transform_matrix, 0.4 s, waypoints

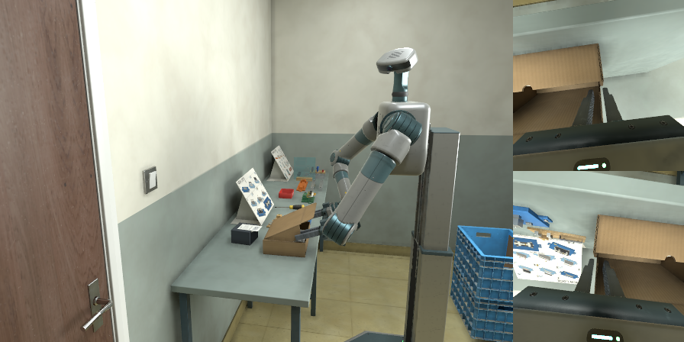R 475 -244 101, 94 0 -33, 1 100 3, 22. L 473 26 102, 94 0 -33, -1 100 -1, 22. Base. Camera 299 1650 775, 22 -95 -21, -98 -22 -1
right matrix: -0.331 0.005 0.944 0.475 0.028 1.000 0.004 -0.244 -0.943 0.028 -0.331 0.101; gripper: 0.022
left matrix: -0.330 -0.005 0.944 0.473 -0.014 1.000 0.001 0.026 -0.944 -0.013 -0.330 0.102; gripper: 0.022
base: 0.000 0.000 0.000

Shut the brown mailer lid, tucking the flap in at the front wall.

right matrix: -0.337 0.002 0.942 0.465 0.018 1.000 0.004 -0.244 -0.941 0.019 -0.337 0.106
left matrix: -0.329 -0.007 0.944 0.464 -0.011 1.000 0.003 0.026 -0.944 -0.010 -0.329 0.107
base: -0.001 0.000 0.000
